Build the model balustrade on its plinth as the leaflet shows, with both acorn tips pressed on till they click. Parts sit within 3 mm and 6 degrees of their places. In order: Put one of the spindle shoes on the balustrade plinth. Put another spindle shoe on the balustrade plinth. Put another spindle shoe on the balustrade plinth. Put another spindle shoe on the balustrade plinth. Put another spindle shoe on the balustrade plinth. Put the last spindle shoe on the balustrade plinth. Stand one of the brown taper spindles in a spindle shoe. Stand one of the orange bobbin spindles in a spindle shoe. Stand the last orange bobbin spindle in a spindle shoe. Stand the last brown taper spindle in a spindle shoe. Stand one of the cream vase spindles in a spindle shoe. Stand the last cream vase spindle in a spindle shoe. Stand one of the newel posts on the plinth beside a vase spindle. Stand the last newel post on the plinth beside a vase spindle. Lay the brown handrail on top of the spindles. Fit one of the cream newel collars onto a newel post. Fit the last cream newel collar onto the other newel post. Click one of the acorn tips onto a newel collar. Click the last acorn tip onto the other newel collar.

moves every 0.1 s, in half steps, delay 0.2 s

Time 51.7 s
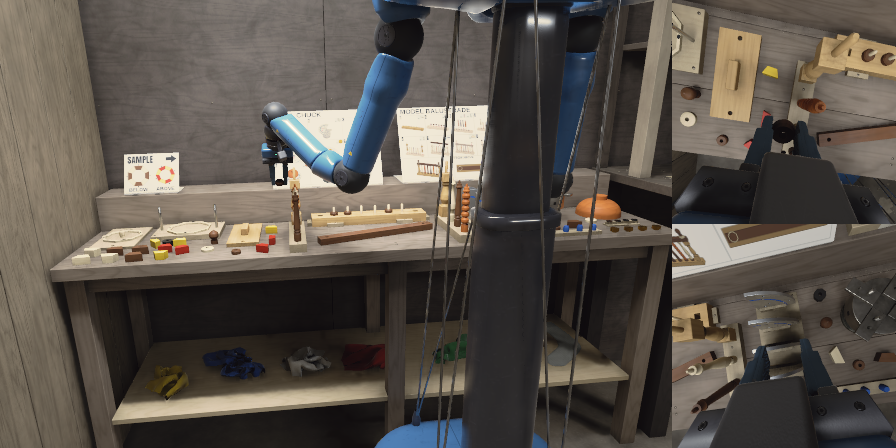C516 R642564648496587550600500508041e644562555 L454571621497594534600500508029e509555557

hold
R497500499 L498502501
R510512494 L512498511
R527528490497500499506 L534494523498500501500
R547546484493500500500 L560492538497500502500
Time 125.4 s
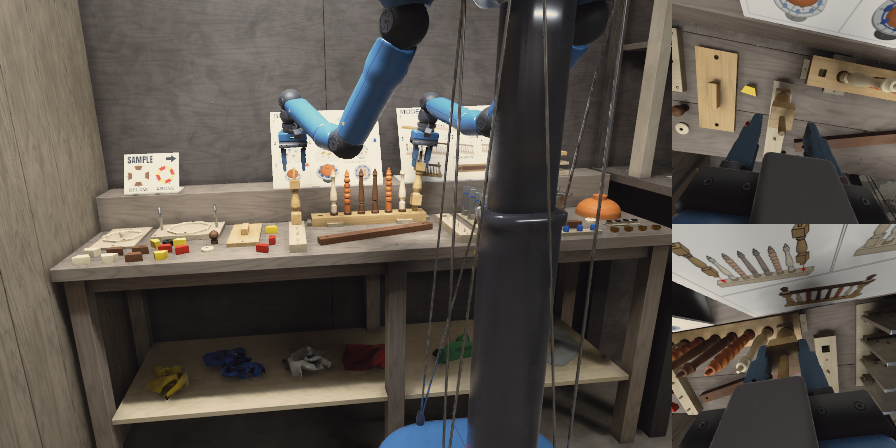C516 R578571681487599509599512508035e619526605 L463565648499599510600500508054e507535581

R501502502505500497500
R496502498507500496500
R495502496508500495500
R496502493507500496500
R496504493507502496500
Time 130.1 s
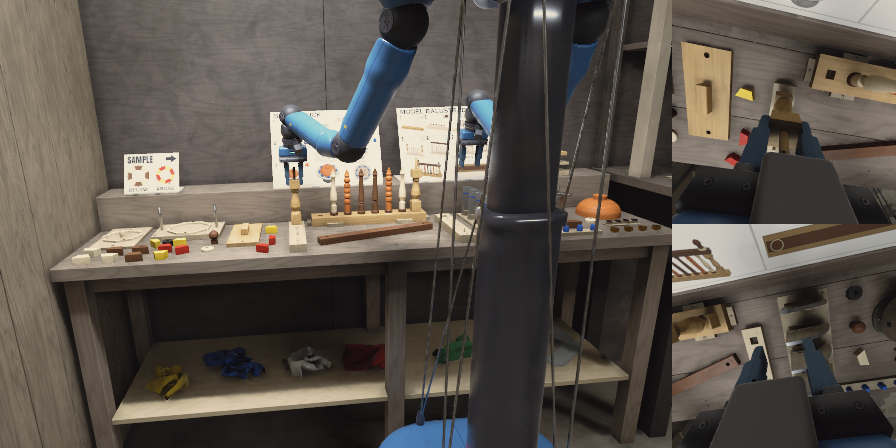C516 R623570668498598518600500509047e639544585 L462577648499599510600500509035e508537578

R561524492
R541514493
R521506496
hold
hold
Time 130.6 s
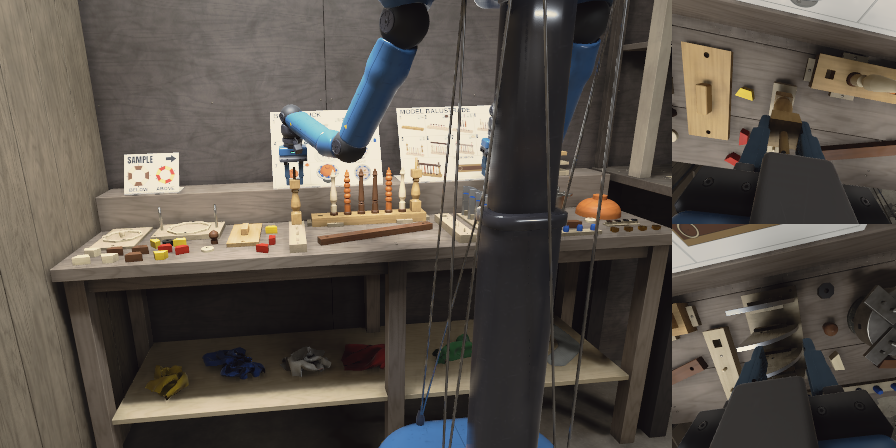C516 R642578666498598518600500509047e646547580 L463577648499599510600500509035e508537578

hold
L502482499
L503464501
L505452508497500499500
L513452520495500496500
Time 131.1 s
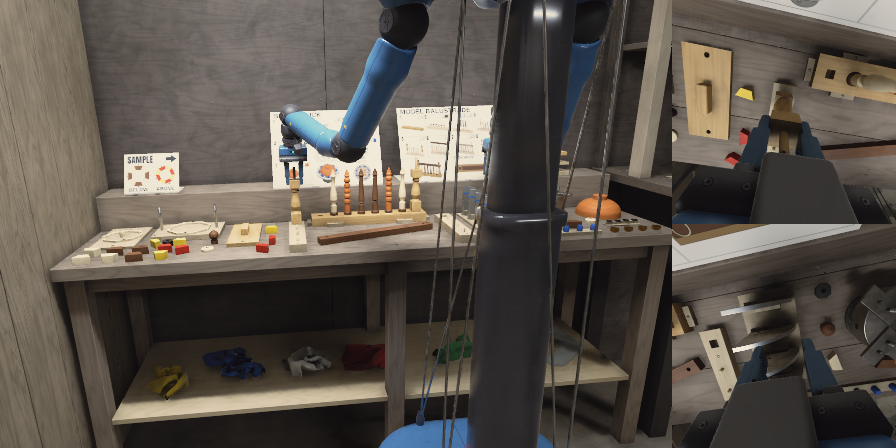C516 R643578666499598518600500509047e646547580 L462576648499599511600500509035e508537578

R500500500 L530464547495500492500
L546480572491500489500
L553498582490500488500
L552510581490500488500
L541512564494500490500
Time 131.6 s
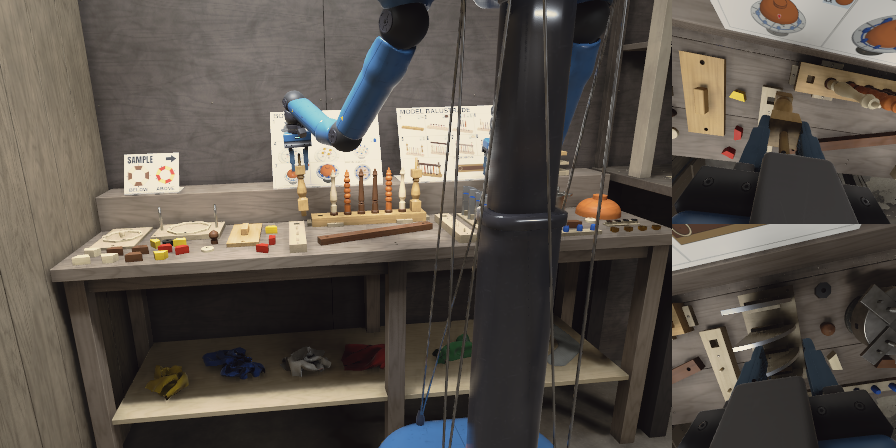C516 R643578665499598518600500509047e646547580 L469566658505600505599495509035e506529589

L527508542497500495500
L515504519
hold
hold
hold
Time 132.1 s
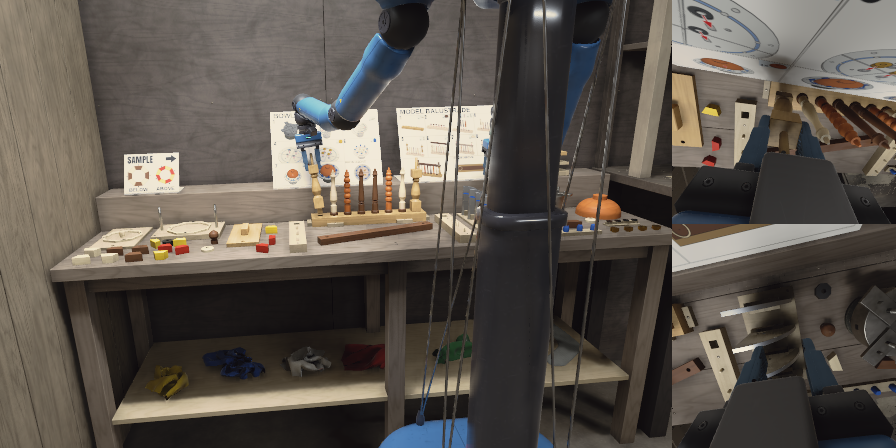C516 R643578666499598518600500509047e646547580 L478569673512599499599489510035e507516602

hold
L499504498502500499500
L500506496503500498500
L500508496
L501506497
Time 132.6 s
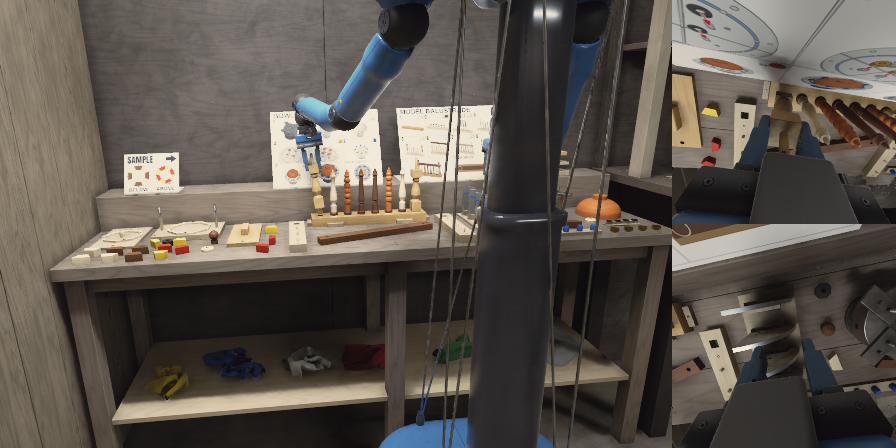C516 R643578666499598518600500509047e646547580 L478569672512599500599488509035e507517601

L497506499
L495504503
L494500506503500501500
L498500501504500502500
L502500499506500506500
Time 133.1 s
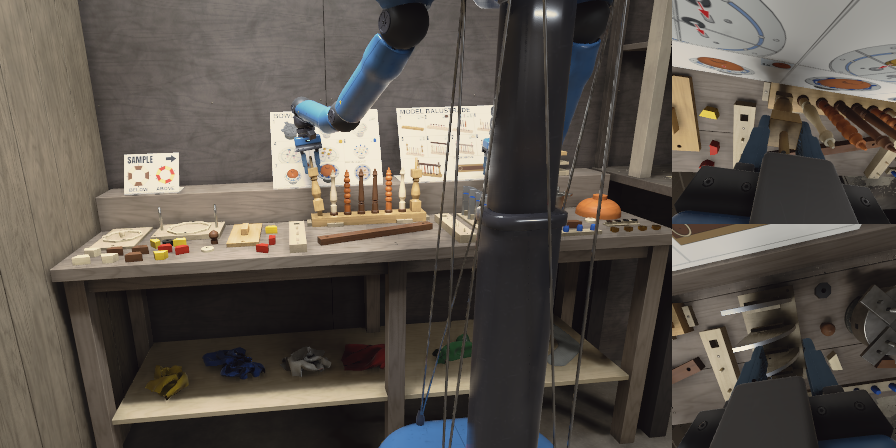C516 R643578666499598518600500509047e646547580 L478572672513599501599487509035e506517601

L503502498506500506500
L505504497504500507500
L507504496504498507500
L507504496506500506500
L506504494506500506500
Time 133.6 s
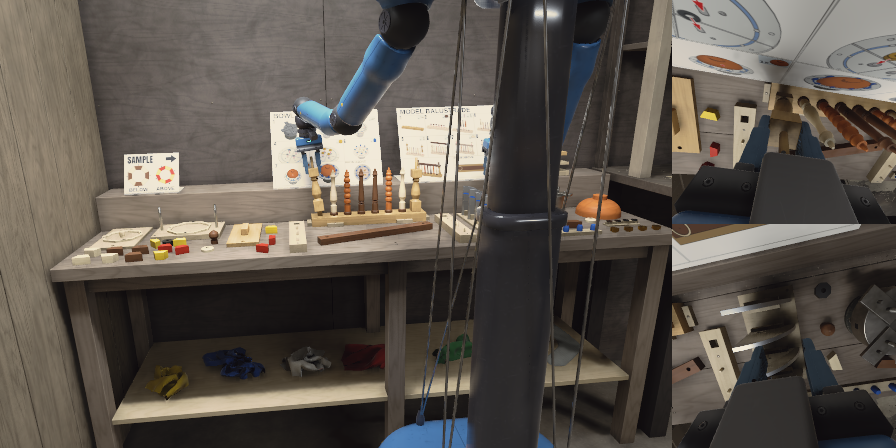C516 R643578666499598518600500509047e646547580 L479572672510599503599490509035e508521599

L506504494505500504500
L506504494505500504500
L506504494503500505500
L507504496503500505500
L506506494502500503500
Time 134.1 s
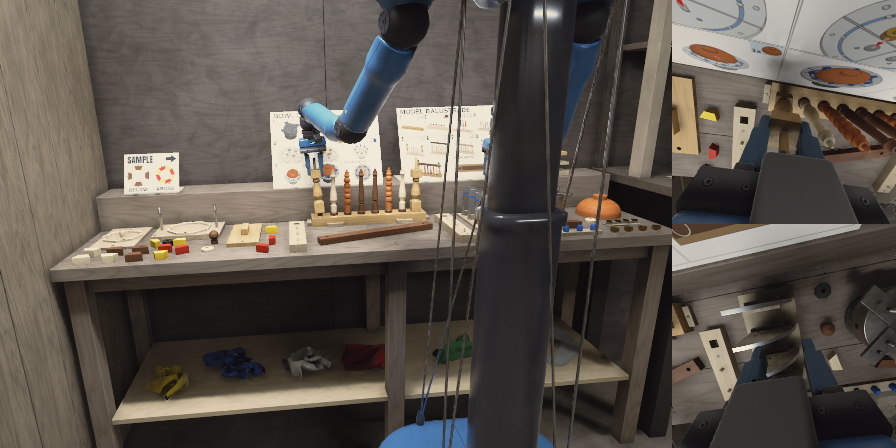C516 R643578666499598518600500509047e646547580 L480573670506600507599494509035e511527594

L506504494502500503500
L507504493502500503500
L507506493504500502500
L506506494502500503500
L505506497501500502500
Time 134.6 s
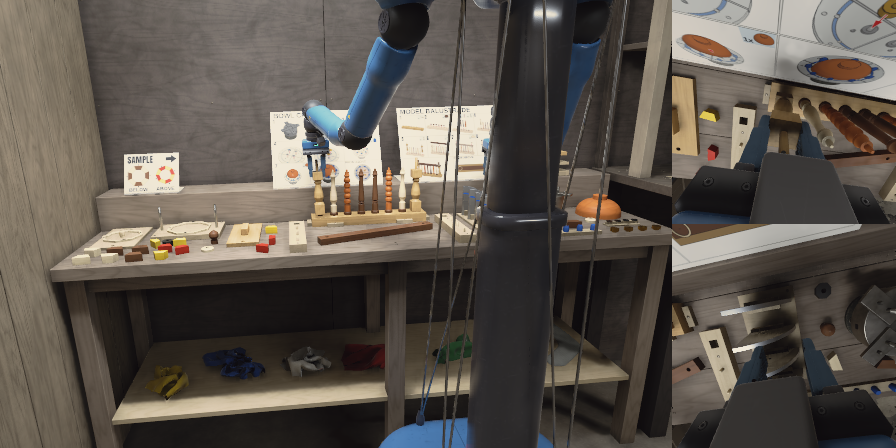C516 R643578666499598518600500509047e646547580 L482575669502599510600498509035e514531591

L503506498
L502504499
hold
hold
L501502497500500500512
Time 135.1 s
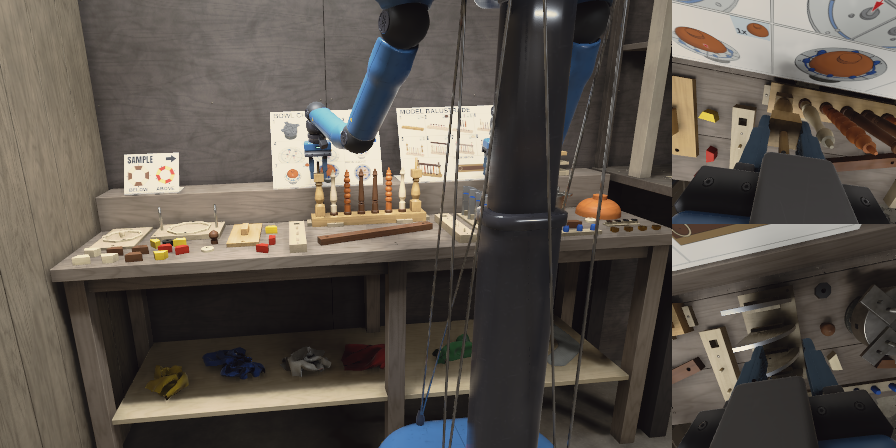C516 R643578666499598518600500509047e646547580 L483576668499599512600500509035e515533589

L502500499
L500500500
hold
hold
hold
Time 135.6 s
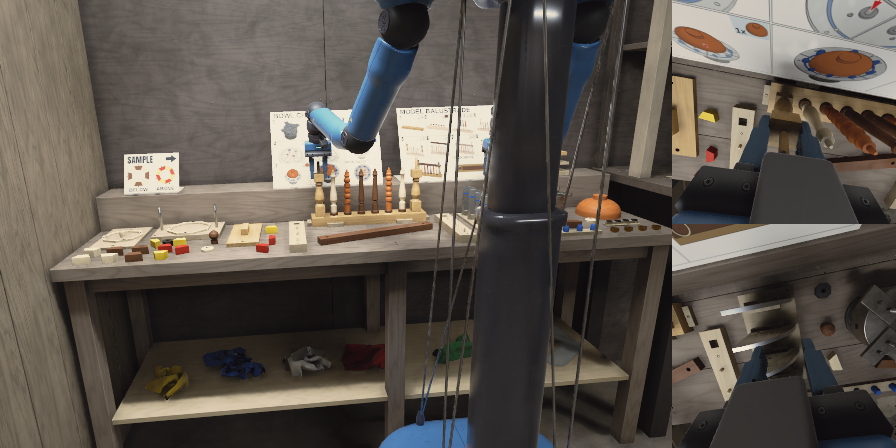C516 R643578666499598518600500509047e646547580 L483576668499599512600500509039e515533589

hold
hold
L500484500
L501468497
L500460493
L499460484502500499500
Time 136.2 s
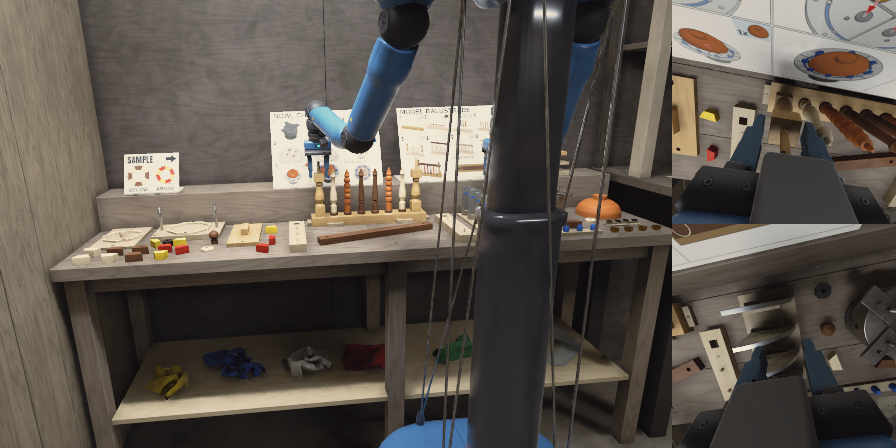C516 R643578666499598518600500509047e646547580 L483574668499599512600500509047e515533589

L499474465503500501500
L500496448504500500500
L501526442504500500500
L501546447506500501500
L501548461
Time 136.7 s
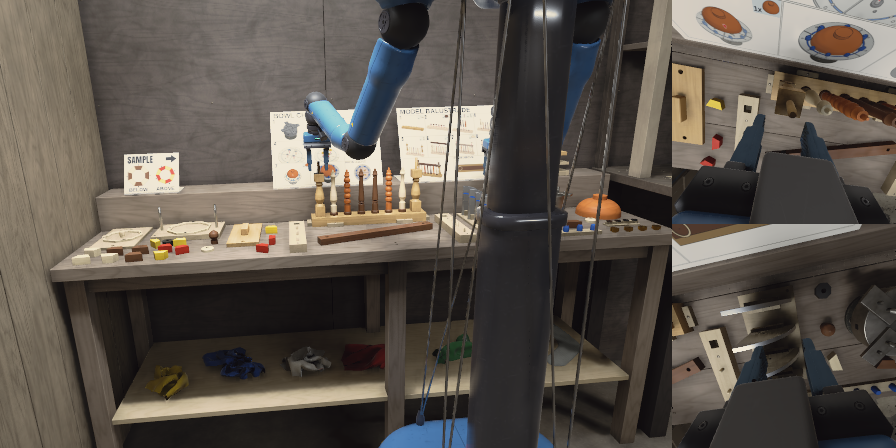C516 R643578666499598518600500509047e646547580 L483568659499599515600499509047e516536584

L500538478
L500520493
L501506497500502500500
hold
hold
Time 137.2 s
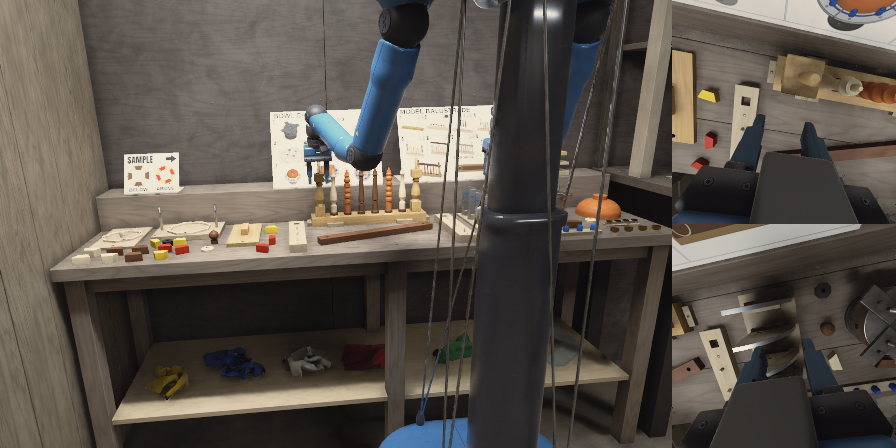C516 R643578666499598518600500509047e646547580 L483578652499599517600500509047e519543574

hold
hold
B500504500
B500514501
B499526501
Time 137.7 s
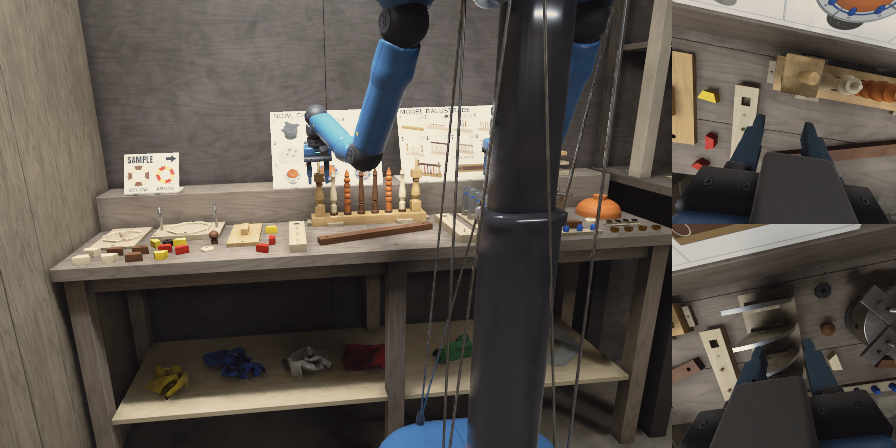C516 R643578666499598518600500509047e646547580 L483578652499599517600500508047e519543574

B499533501
B499532501
B500522501
hold
hold
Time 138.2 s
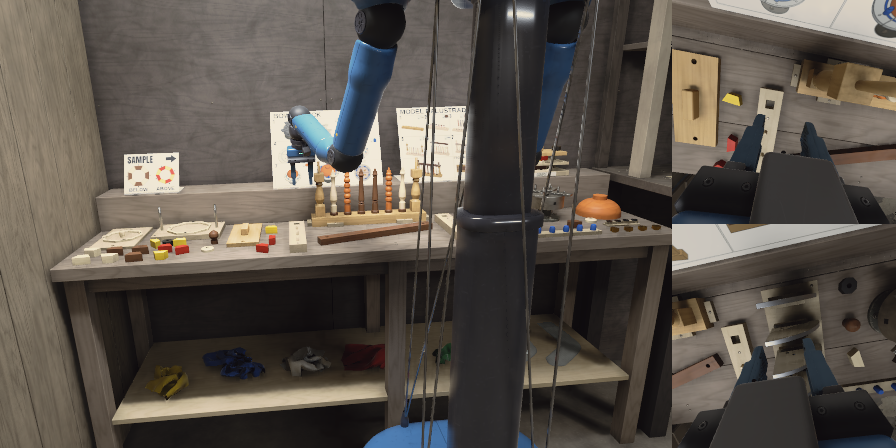C516 R627577664499598518600499509047e633547579 L467578650499599517600499508047e506543572

hold
hold
hold
hold
hold
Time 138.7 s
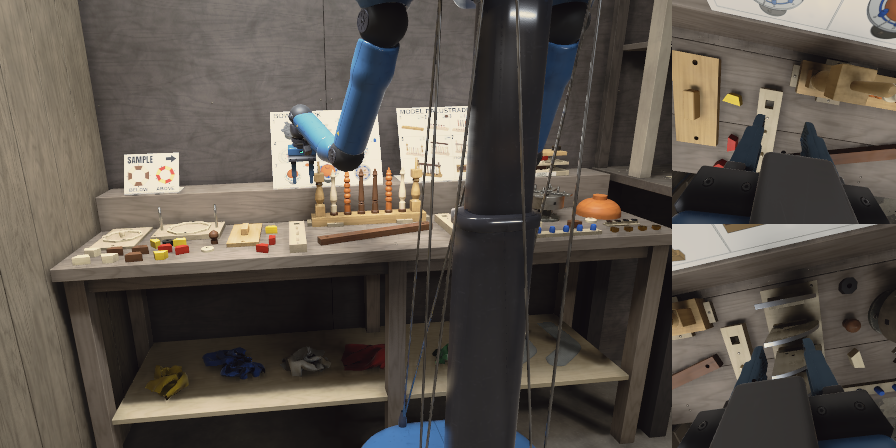C516 R630578664498598518600500509047e631547579 L470577650498599517600501508047e504543572

hold
hold
hold
R488506493500494500500 L491500489 B500500500
R463512486499486498506 L467504478500498500510
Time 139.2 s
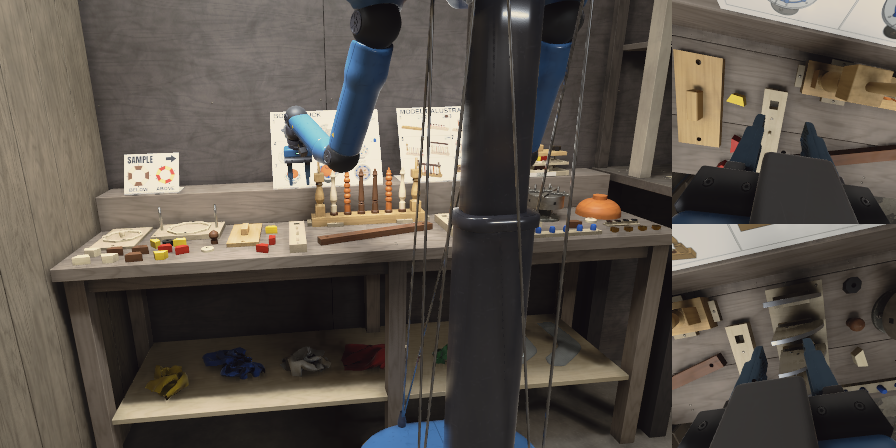C516 R627578664499598518600500509047e630547579 L467578650499599517600500508047e504543572

R443516477498476497500 L440508465503496501500
R433518474496470498500 L423508454504496500500
R432522472496466498500 L417508449504496500500
R438524473496462498500 L419506448504494502500
R441524474494462499500 L418506446504494502500
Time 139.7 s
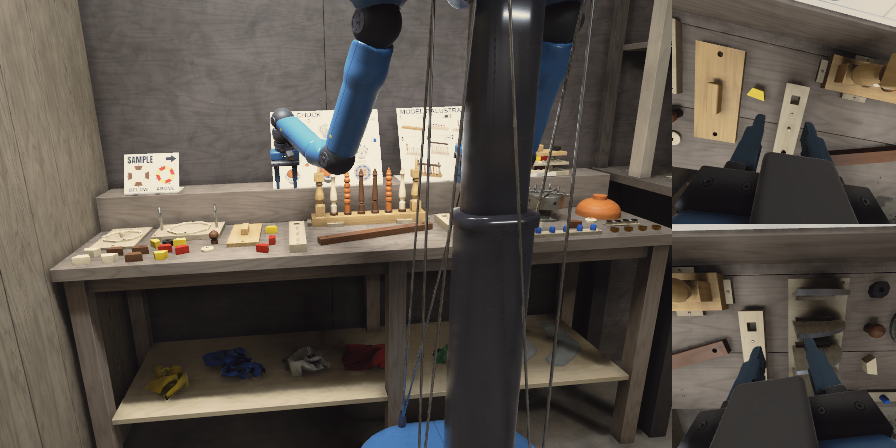C516 R614582660497599515596498529053e627548576 L453579641498598519599499511051e500544568

R441522474496462500500 L413506446504494502500
R438522473497462499500 L412510447504494502500
R435522473497462499500 L412516447504494502500
R433522474497462499500 L413524446504494502500
R436522475498462501500 L419532448504494502500
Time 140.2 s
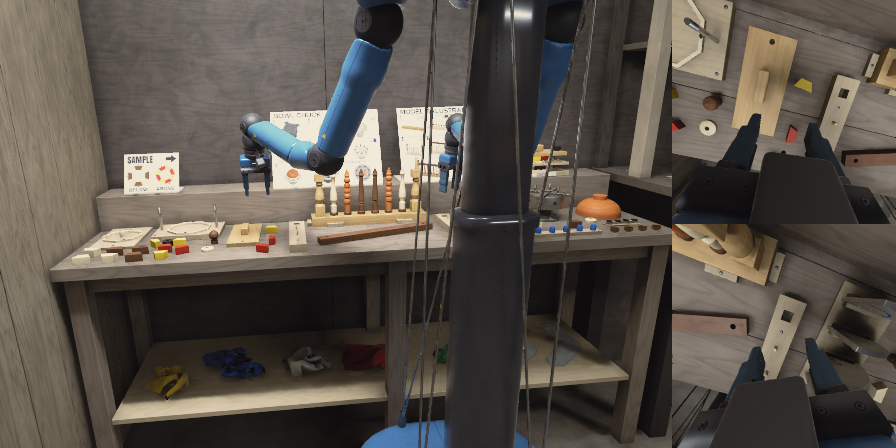C516 R597589652494599510579498561053e623549572 L430582627496597523599500516057e492543563

R439522475498462501500 L427544449506494501500
R439522475498462501500 L434556452506494501500
R437522476498464501500 L438564455504494502500
R436522475497464502500 L439566456504494502500
R436522475498462504500 L441566457504494502500
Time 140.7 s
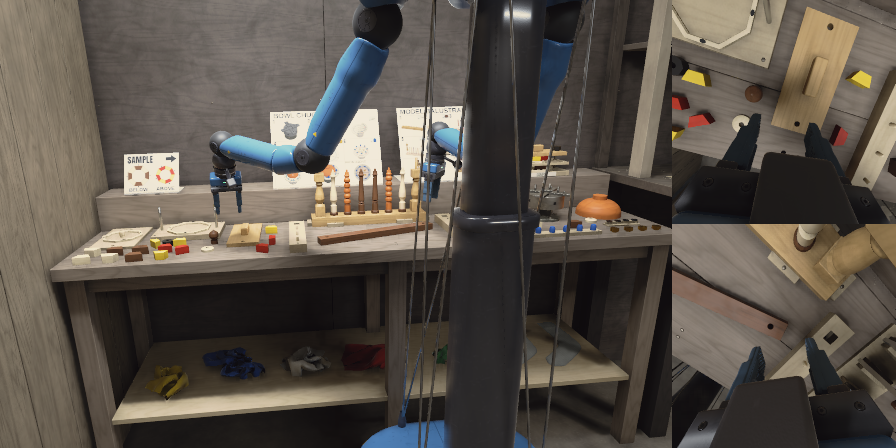C516 R580595645491599506552500585053e619549571 L409594613494596527598500522057e483541558

R438522473499462503500 L446562461504496502500
R438520473499462503500 L460546471
R438520473499462503500 L475528480501498502500
R439522475500462504500 L489514490
R439522475500462504500 L496504498
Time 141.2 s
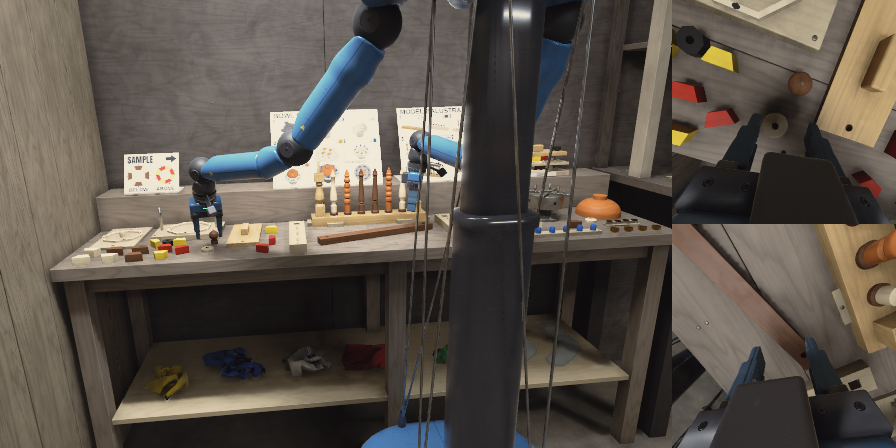C516 R562601638489599500518502598053e613548571 L395610603492595530597500525057e472535555

R436520475500464504500
R436522475500464504500
R438522473500464504500
R439520475500466504500
R447518480500474504500
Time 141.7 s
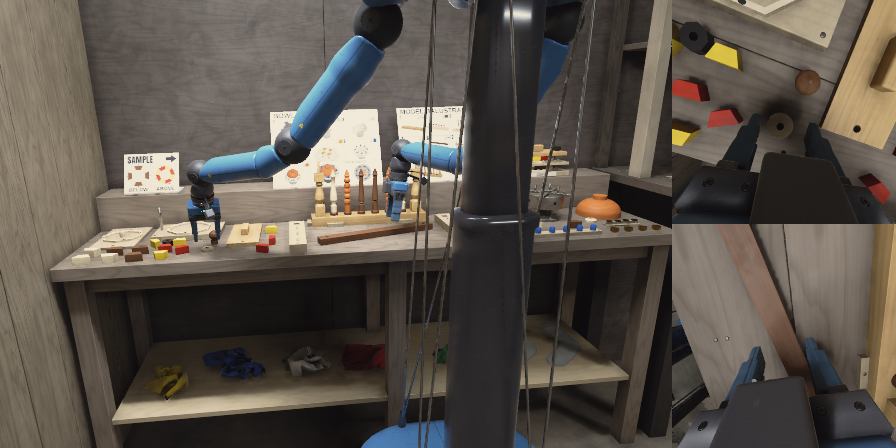C516 R544608631486599496482502598053e606546573 L394611602492595530597501526057e471534555

R460514483500484504500
R479506490499492503500 L502498499
hold
R500498500
hold
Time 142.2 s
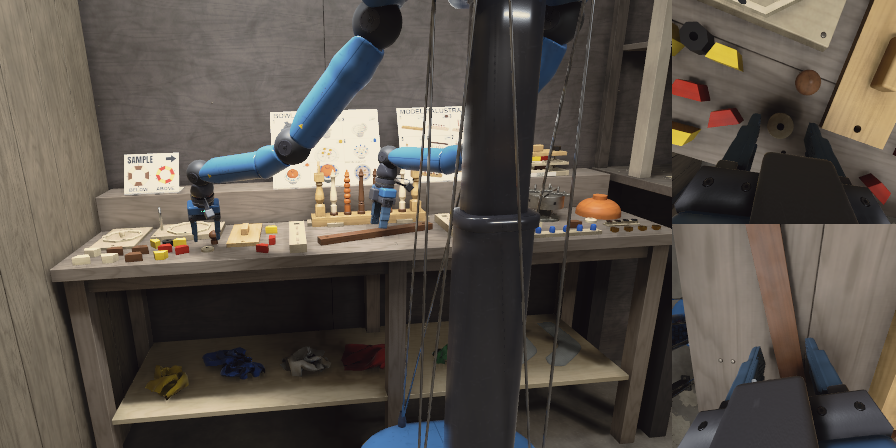C516 R534611627484599493465501594053e599543575 L394611602492595530597500526057e471534555

R500500500 L500500500
R498510501
R496518500
R496522500501500502500
R496522500
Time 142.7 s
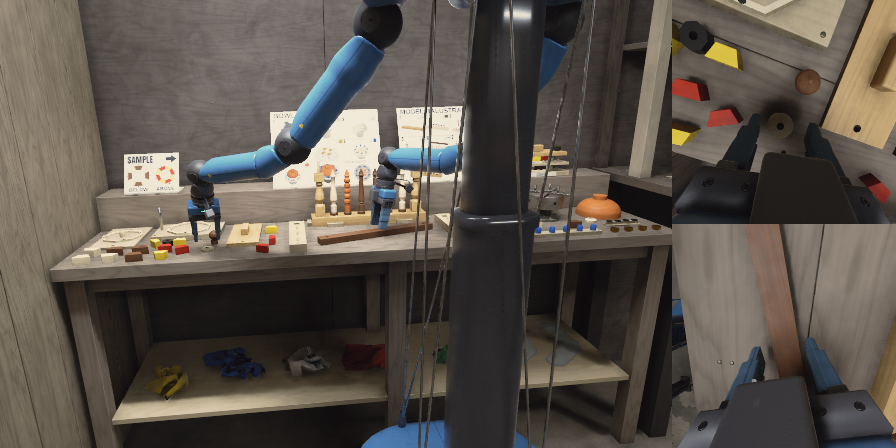C516 R533613627484598493465501594053e599542575 L394611602492595530597500526057e471534555

R499522498
R500518500502498499460
R500512500502498499460
R500506500501500502460
R500502500500500500460
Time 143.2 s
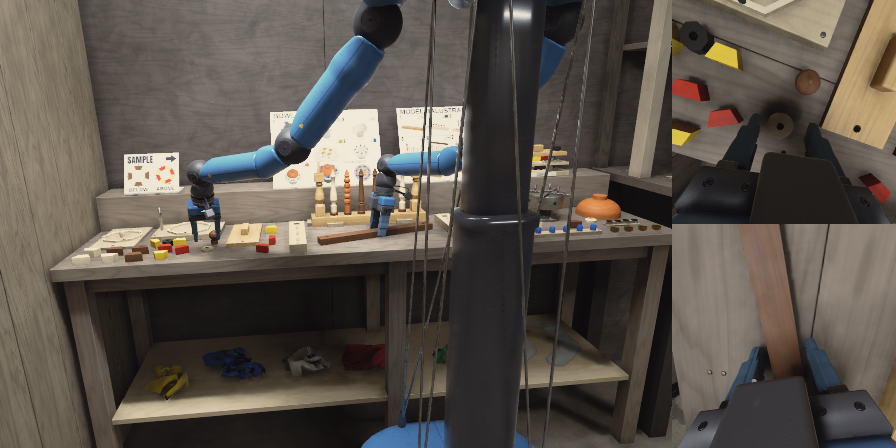C516 R533619627484599494464500593053e598541576 L394611602492595530597500526057e471534555

R502500499500500500464
hold
hold
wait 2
R500484500
R500466500
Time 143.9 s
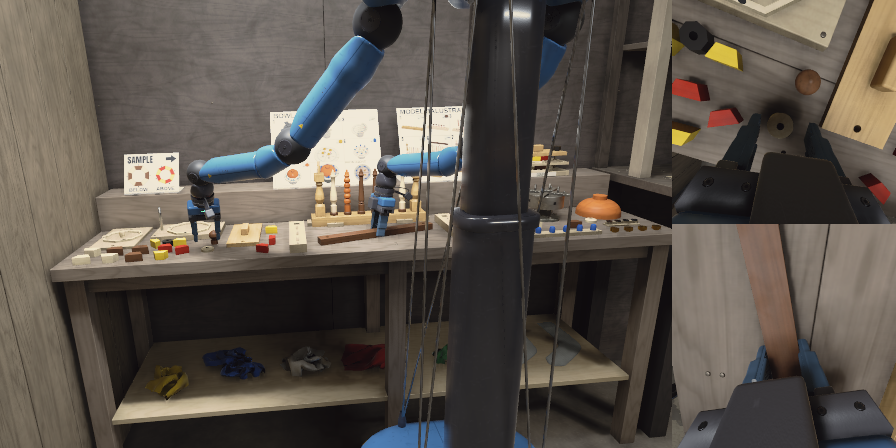C516 R533619627483598494464500593036e598541576 L394611602492595530597500526057e471534555

R499450503500502500500
R500438507
R496424524500506500500
R493414538500510500500
R494410547500510500500
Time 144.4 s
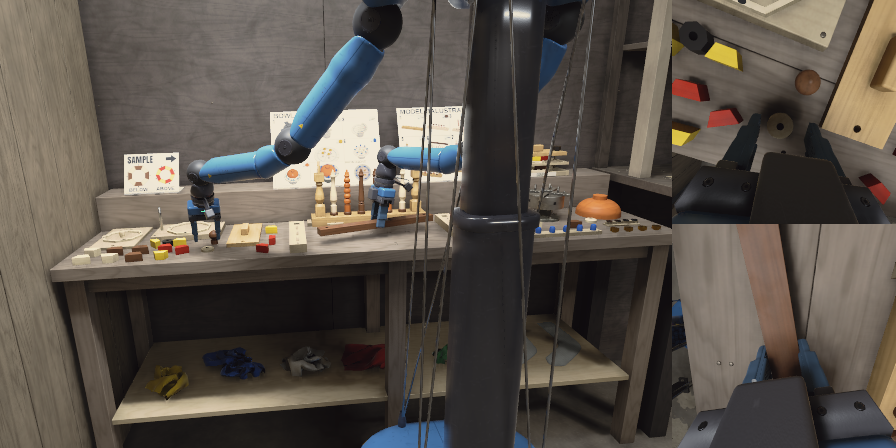C516 R533609627483598494465500594036e599542575 L394611602492595530597500526057e471534555

R493410552500510500500
R492410555500512500500
R494412556500512500500
R495414558500512500500
R494416561498512501500
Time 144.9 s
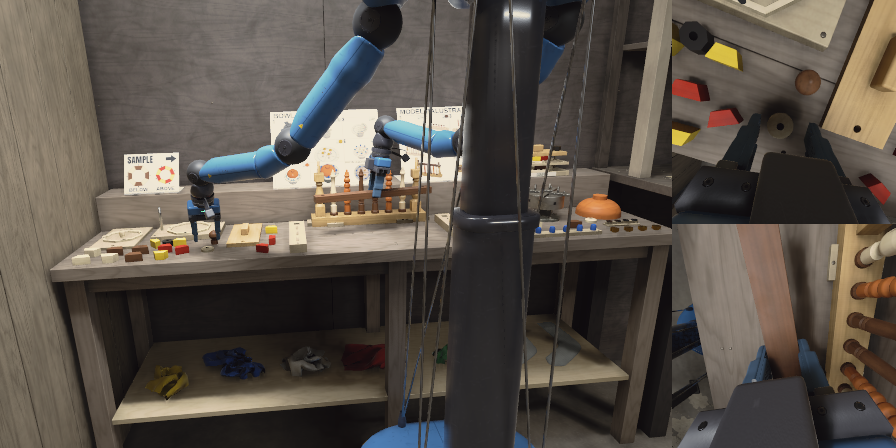C516 R531585640483598496475499597036e594536584 L394611602492595530597500526057e471534555

R494418565500510500500
R495424570500510500500
R494438573500510500500
R496454571500510500500
R497476559501508502500
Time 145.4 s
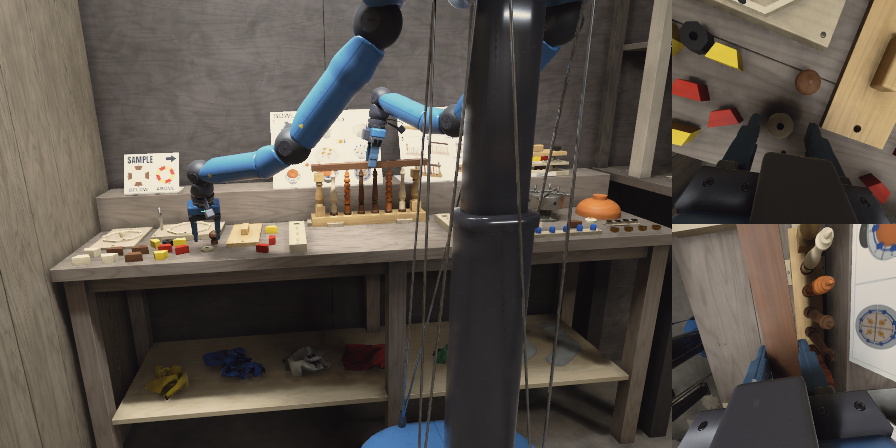C516 R529563658483598497486500599036e588522598 L394611602492595530597500526057e471534555

R498494542
R501502521
hold
hold
hold
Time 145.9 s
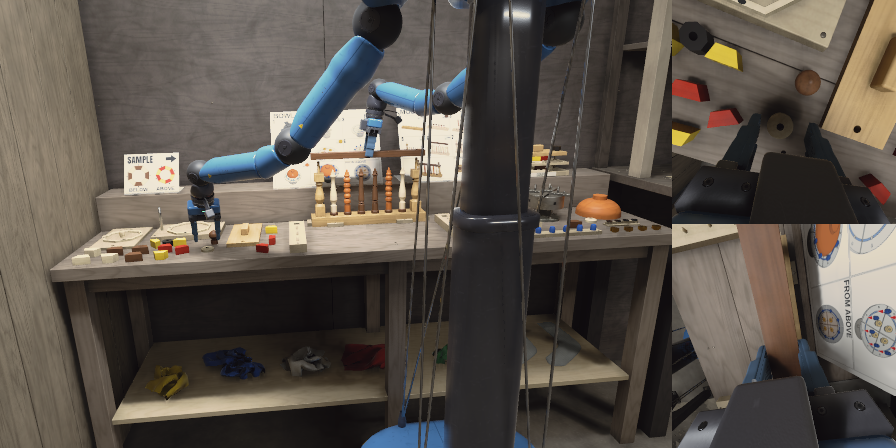C516 R528558672482598498491500600036e585507608 L394611602492595530597500526057e471534555

hold
R500498500
R498498501
hold
hold
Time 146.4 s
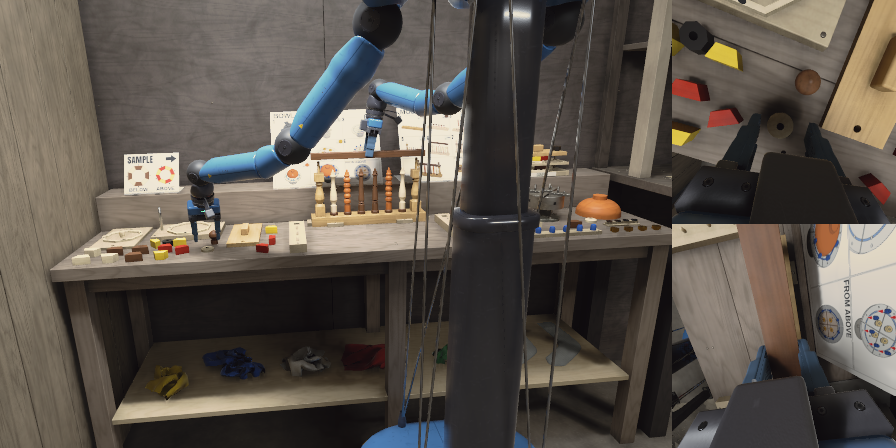C516 R528558672482598498491500600036e585508608 L394611602492595530597500526057e471534555

R501498497
hold
hold
R502502499499500498500
R503506498
R503508498
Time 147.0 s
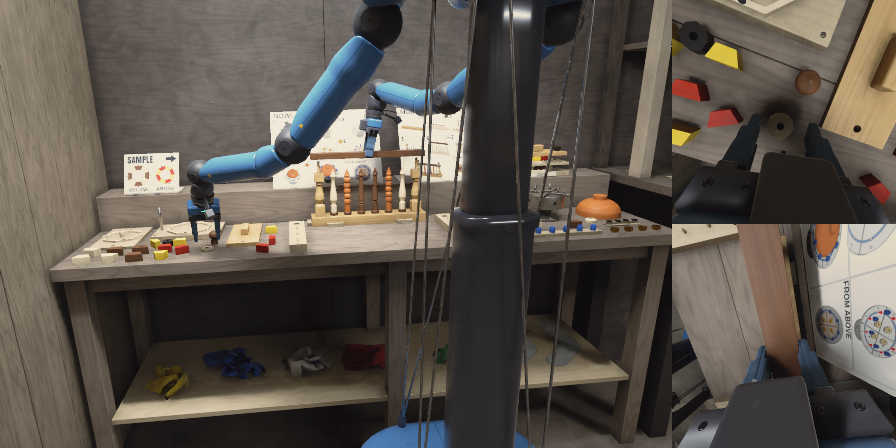C516 R528558672482598499491500600036e585507608 L394611602492595530597500526057e471534555

R502508499
R500506500
R500506500
R500508500
R502510499
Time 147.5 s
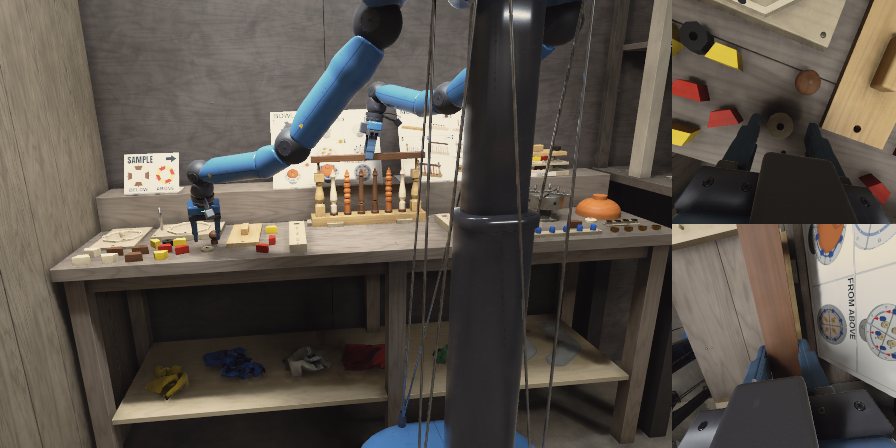C516 R529560672483598498491501600036e585507608 L394611602492595530597500526057e471534555

R502508499
R502506499
R500506500
R500508500
R502508499
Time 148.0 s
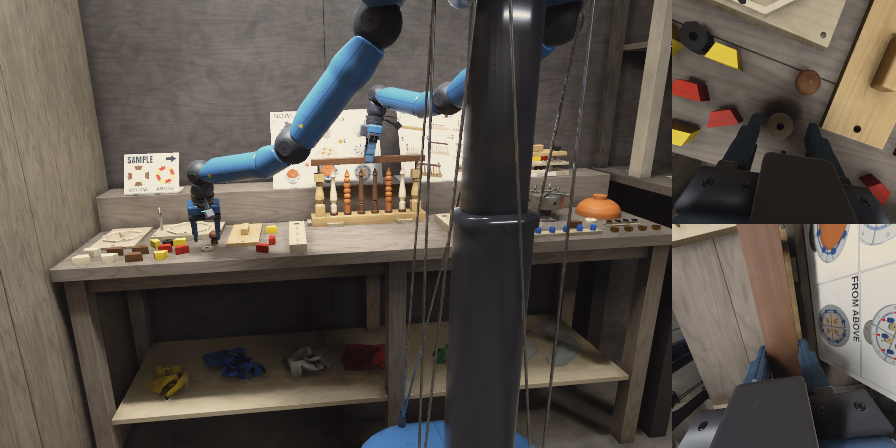C516 R529563672483598498491501600036e585508608 L394611602492595530597500526057e471534555

R501508497
R501508497
R500506500
R500506500
R500506500
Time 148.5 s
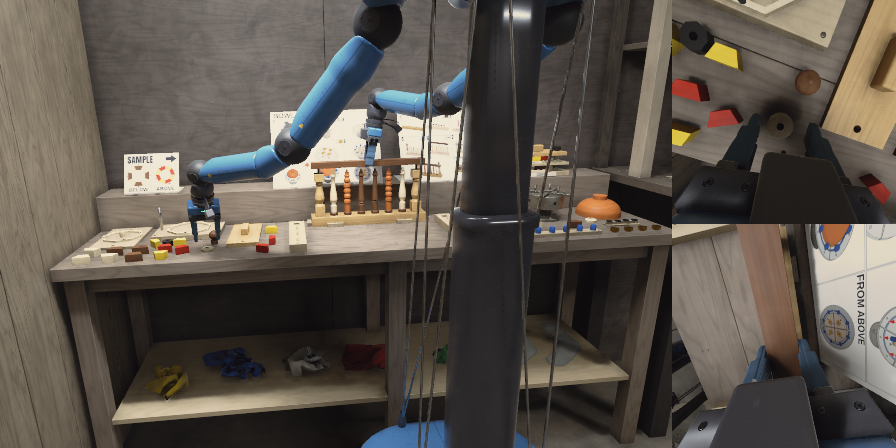C516 R529566671483598498491501600036e585508607 L394611602492595530597500526057e471534555

R502510499
R502508499
R502508499
R500508500
R500506500
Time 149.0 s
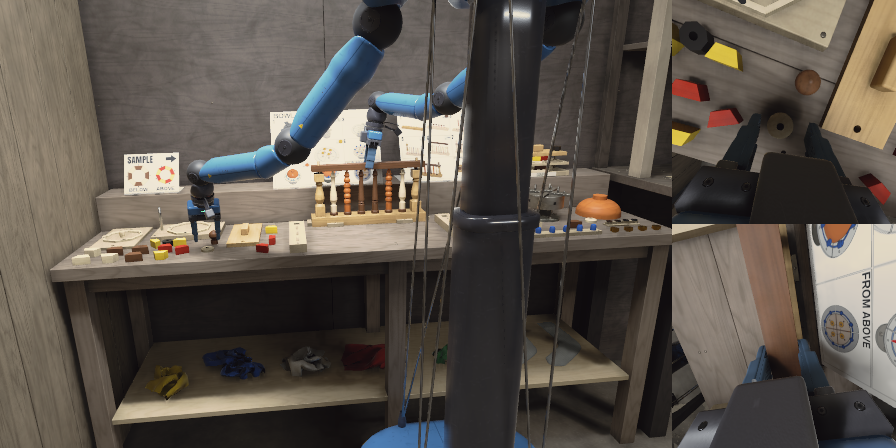C516 R529569672483598498491500600036e585508608 L394611602492595530597500526057e471534555

R499506498
R501504497
hold
hold
hold
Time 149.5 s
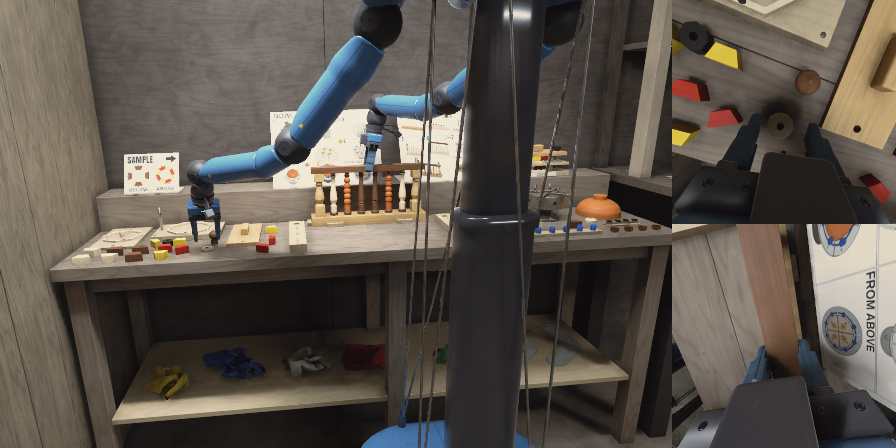C516 R528570672482598498491500600036e585508608 L394611602492595530597500526057e471534555

R502500499499500498511
R502498499
hold
hold
hold
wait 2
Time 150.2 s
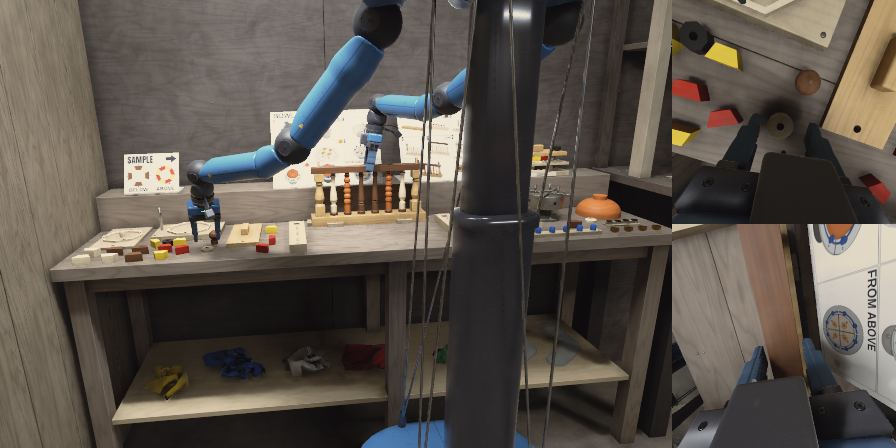C516 R529570672483599498491500600047e585508608 L394611602492595530597500526057e471534555

hold
R500482500 L499512498
R502466499 L498522497
R512460497500504500500 L496526498
R529464493500506500510 L499526498
R556474488502510499500 L499522498
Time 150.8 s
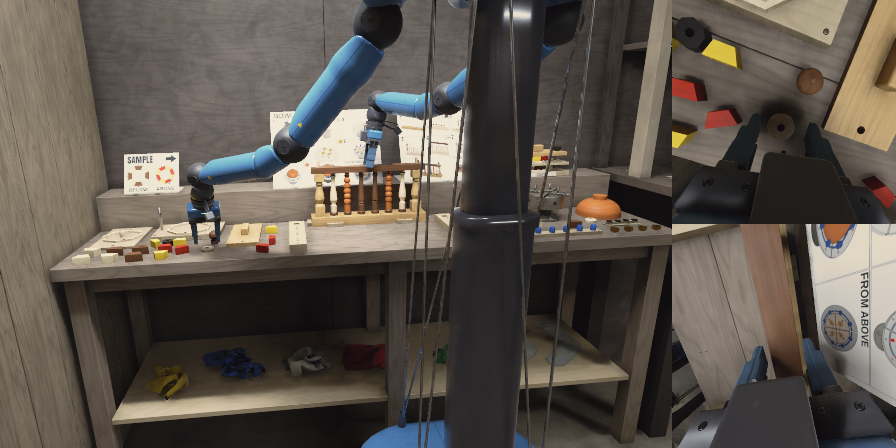C516 R529567672483599498491500600047e585508608 L394613602492595530597500526057e469533556

R582486480501516497500 L501518497502498499460
R599498477499520498500 L502512499502498499460
R606504477501522497500 L503506501500500500460
R607508479503526498500
R604510481506526501500
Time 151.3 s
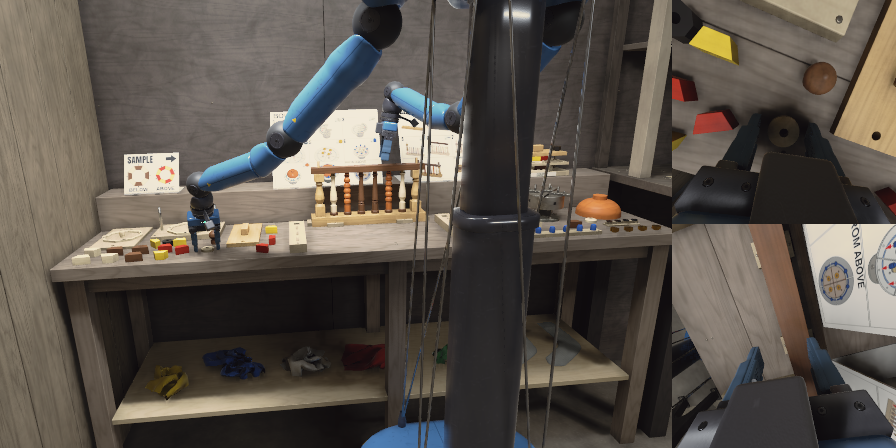C516 R546561668484599501503499600057e596523601 L394619602492595530596500527057e465529557

R602512482508526502500
R604514481511528502500 L500504500500500500460
R605514482509528503500 L500504500500500500490
R605512482508526502500 L500504500500500500490
R603512483506526498500 L500504500500500500490
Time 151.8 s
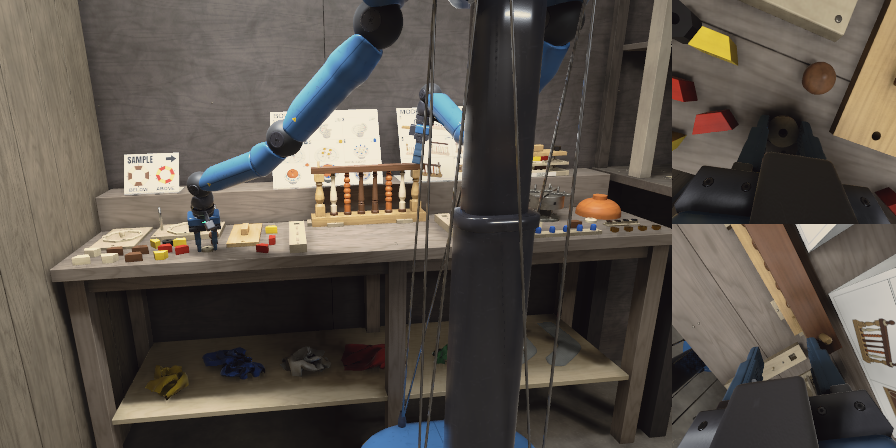C516 R575563662484598512528492596057e612540588 L394619602492595530597500526038e465529557

R602514482503526498500
R602512482502526499500
R605512482502526499500
R605514482499526498500
R604514481499526498500
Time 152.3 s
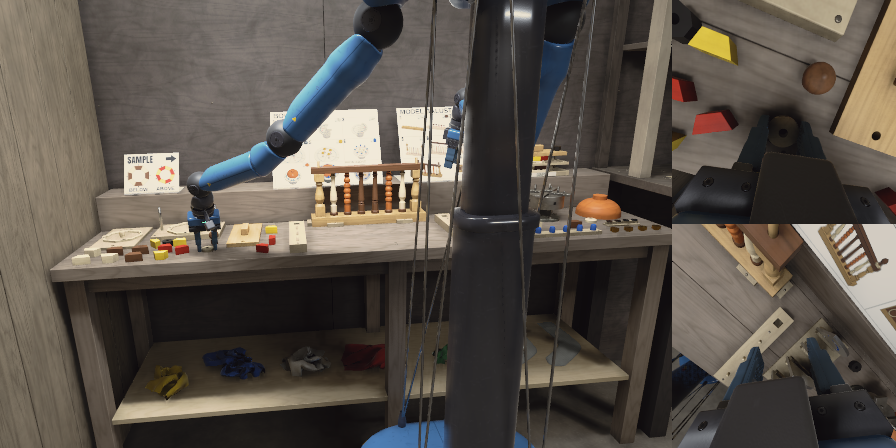C516 R604566657487597521551488585057e625548576 L394619602492595530597500526038e465529557

R602514482497526499500
R603516483497526499500
R603516483497526499500
R605516482496526500500
R603516483494524502500
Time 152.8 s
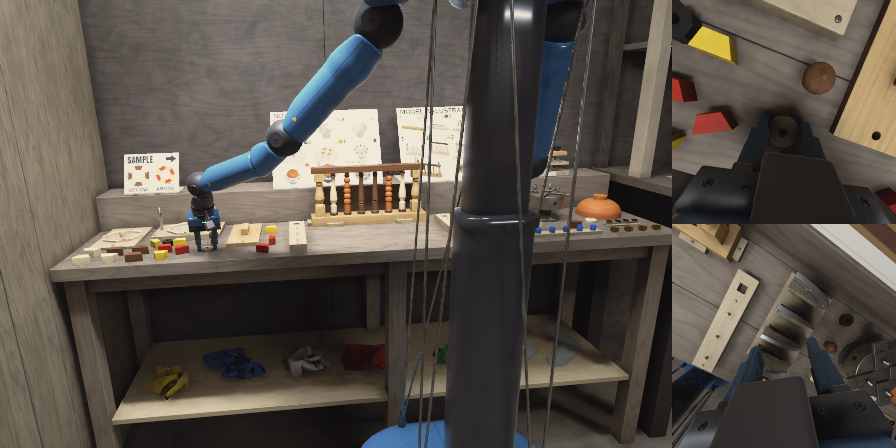C516 R633570652492597523570489570057e633551568 L394619602492595530597500526038e465529557

R602516485494524502500
R603518486496526500500
R604518488500526500500
R602520489503526501500
R601522490504526502500
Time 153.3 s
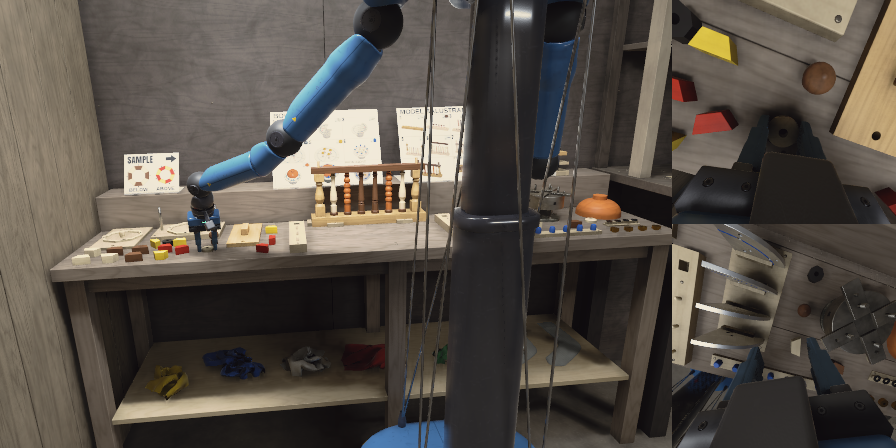C516 R662575647495598520585493552057e640551567 L394619602492595530597500526038e465529557

R602524492504526502500
R604526495503526501500
R600530497504524502500
R600534500506524501500
R599538503506526501500
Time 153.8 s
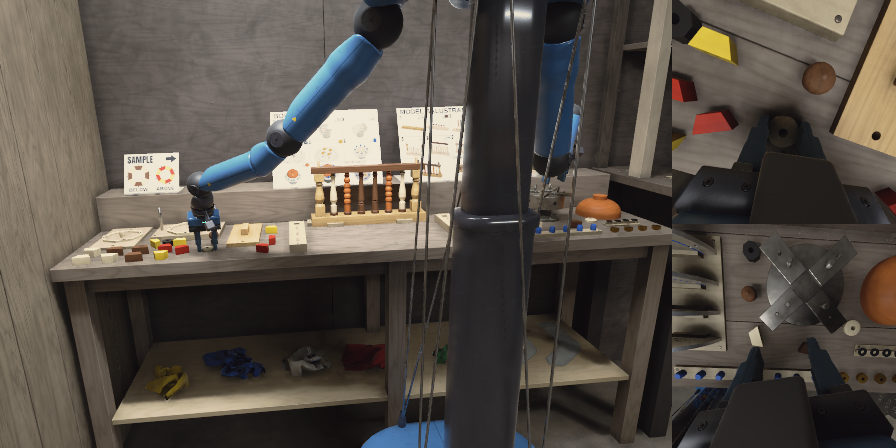C516 R691582644498597523596495529057e649549568 L394619602492595530597500526038e465529557

R594544506504526502500
R589552512504524502500
R581560519507524503500
R566568524506522501500
R549570528503518501500
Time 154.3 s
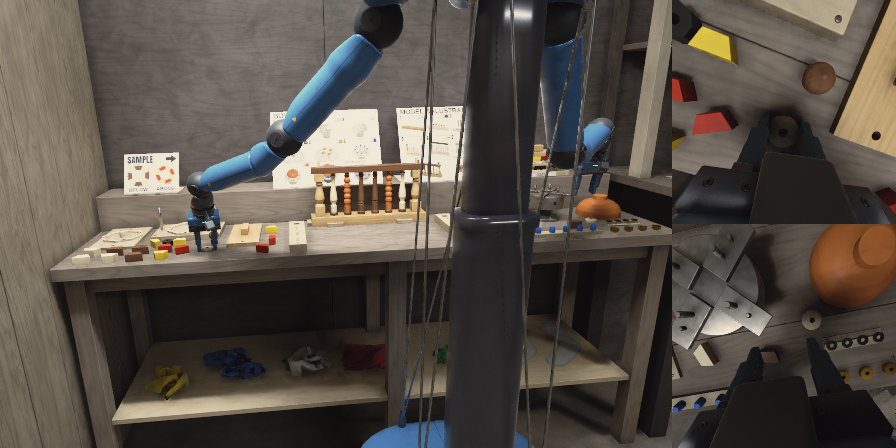C516 R717594645501596528600498506057e661545572 L394619602492595530597500526038e465529557

R529558527503512501500
R513540520503506501500
R503520512502504499500
hold
R497500502
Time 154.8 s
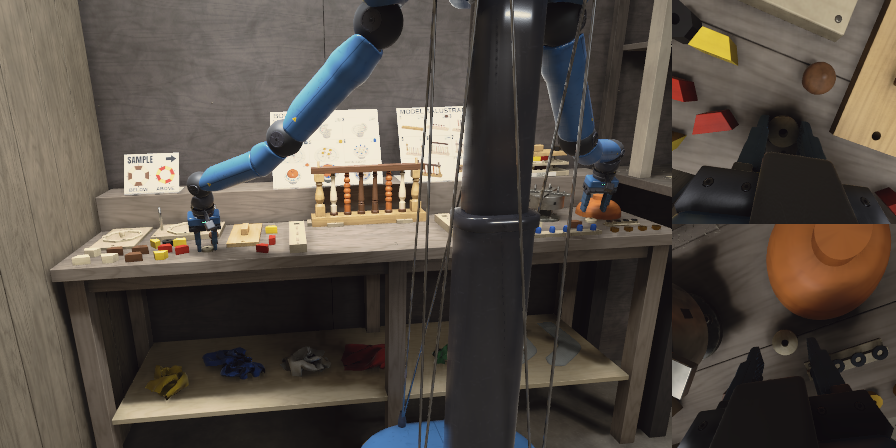C516 R730610651502595530600500491057e671537580 L394619602492595530597500526038e465529557

hold
L500500500
L500486500
L501468502
L507450503
